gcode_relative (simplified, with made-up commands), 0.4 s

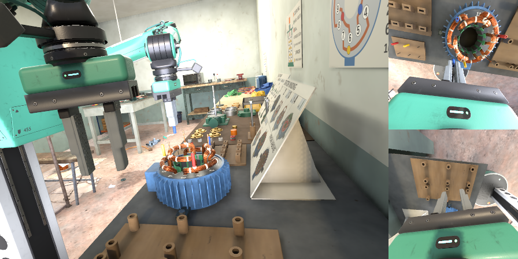R 568 -343 1033, 1 0 -100, -96 -26 -1, 32. L 528 47 998, 0 1 -100, -1 -100 -1, 7. Base. Camera 749 -571 1122, -25 94 -23, 97 22 -13

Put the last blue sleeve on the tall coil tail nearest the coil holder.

T1 G91 G1 X0.0 Y-0.5 Z-0.2
T2 G91 G1 X12.9 Y-79.7 Z40.2 A0.3 B0.2 C0.0 S0.2
